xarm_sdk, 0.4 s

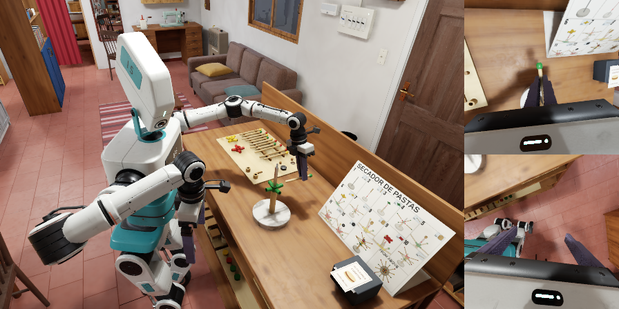R 294 -327 290, 0 0 -100, 0 -100 0, 128. L 662 139 181, 22 -16 -96, 51 -82 25, 9. Base. Camera 449 -853 949, -8 82 -56, 99 11 1
right.set_servo_cartesian([294.5, -327.2, 290.2, -180.0, 0.0, 0.0])
right.set_gripper_position(850)
left.set_servo_cartesian([662.0, 139.3, 181.0, 165.3, -6.1, 33.2])
left.set_gripper_position(57)
base.move(0.0, 0.0, 0.0)

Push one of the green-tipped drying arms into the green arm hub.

right.set_servo_cartesian([294.5, -326.8, 290.3, -180.0, 0.0, 0.0])
left.set_servo_cartesian([660.7, 138.1, 174.4, 165.1, -6.0, 33.2])
left.set_gripper_position(2)
